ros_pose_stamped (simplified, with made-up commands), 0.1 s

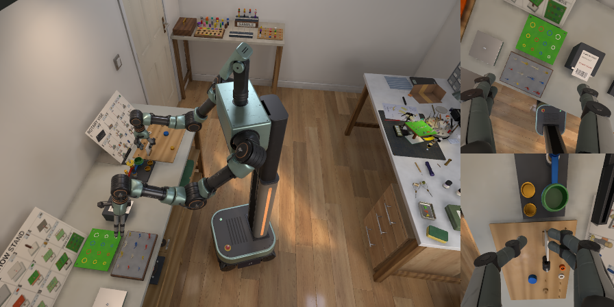R 555 -321 134, 0 0 -100, 92 -38 0, 33, tips 0 -25 146, 12 25 146, -12 25 146. L 655 239 288, 29 0 -96, 0 -100 0, 126, tips 0 75 145, 12 -74 147, -12 -74 147. Base. Camera 324 923 1384, -16 -64 -75, -97 24 0
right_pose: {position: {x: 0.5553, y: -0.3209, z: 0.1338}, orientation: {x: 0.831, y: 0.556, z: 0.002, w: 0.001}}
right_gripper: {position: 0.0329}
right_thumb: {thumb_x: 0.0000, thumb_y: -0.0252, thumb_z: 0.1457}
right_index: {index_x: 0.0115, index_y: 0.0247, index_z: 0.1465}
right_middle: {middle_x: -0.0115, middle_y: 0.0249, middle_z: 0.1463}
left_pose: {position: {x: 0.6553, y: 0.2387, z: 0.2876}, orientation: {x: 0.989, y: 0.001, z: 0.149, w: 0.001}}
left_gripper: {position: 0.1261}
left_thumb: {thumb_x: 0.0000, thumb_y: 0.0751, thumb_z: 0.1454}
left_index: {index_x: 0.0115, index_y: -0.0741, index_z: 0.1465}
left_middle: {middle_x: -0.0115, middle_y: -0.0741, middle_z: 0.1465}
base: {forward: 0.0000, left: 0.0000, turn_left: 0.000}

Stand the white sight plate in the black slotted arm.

right_pose: {position: {x: 0.5558, y: -0.3659, z: 0.1192}, orientation: {x: 0.833, y: 0.553, z: 0.001, w: 0.001}}
right_gripper: {position: 0.0203}
right_thumb: {thumb_x: 0.0000, thumb_y: -0.0199, thumb_z: 0.1452}
right_index: {index_x: 0.0115, index_y: 0.0176, index_z: 0.1464}
right_middle: {middle_x: -0.0115, middle_y: 0.0180, middle_z: 0.1463}
left_pose: {position: {x: 0.6548, y: 0.2376, z: 0.2880}, orientation: {x: 0.989, y: 0.000, z: 0.149, w: 0.000}}
base: {forward: 0.0001, left: 0.0001, turn_left: 0.000}
